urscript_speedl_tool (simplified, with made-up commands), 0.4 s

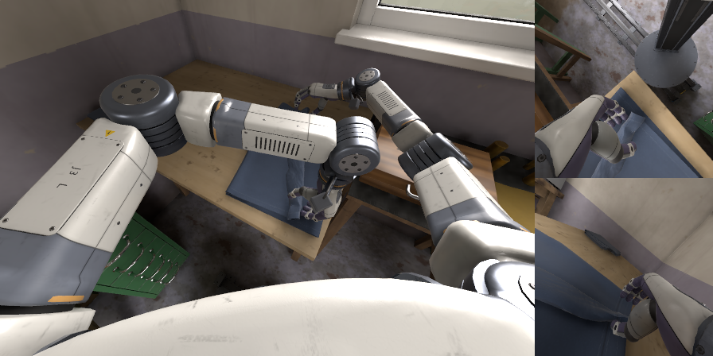R 140 423 633, -45 88 15, -83 -47 29, 44, tips 15 17 124, 21 76 125, 4 77 125, -12 77 122, -28 79 109. L 81 421 226, -56 75 36, -62 -67 41, 43, tips 15 -18 124, 21 -76 125, 4 -76 125, -12 -76 122, -28 -78 110. Base. Head -9 54. Camera 469, 0 81 59, 100 0 0

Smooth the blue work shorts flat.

right: speedl(in_tool([0.008, -0.027, -0.021, 0.02, -0.01, 0.00]), a=5)
right: rq_move(124)
right: set_thumb([0.000, -0.003, 0.000])
right: set_index([0.000, 0.003, 0.000])
right: set_middle([0.000, 0.002, 0.000])
right: set_ring([0.000, 0.003, 0.000])
right: set_little([0.000, 0.003, 0.000])
left: speedl(in_tool([-0.001, -0.024, -0.028, 0.05, 0.00, -0.01]), a=5)
left: rq_move(122)
left: set_thumb([0.000, 0.005, 0.000])
left: set_index([0.000, -0.006, 0.000])
left: set_middle([0.000, -0.004, 0.000])
left: set_ring([0.000, -0.003, 0.000])
left: set_little([0.000, -0.003, 0.000])
set_base([0.000, 0.000, 0.000])
set_head([0.00, 0.00])
